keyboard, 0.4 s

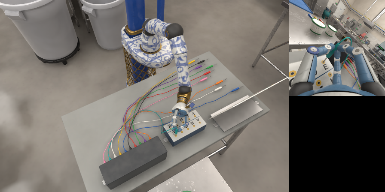R 128 979 456, -29 2 -96, -95 -10 28, 6, tips 0 -15 146, 7 5 143, -6 5 143. Base. Camera 2007, -3 83 56, 100 4 0

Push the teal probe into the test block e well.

> f3 w1 i1 z11 thumb 0 9 -10 index -6 -3 -6 middle 6 -2 -5
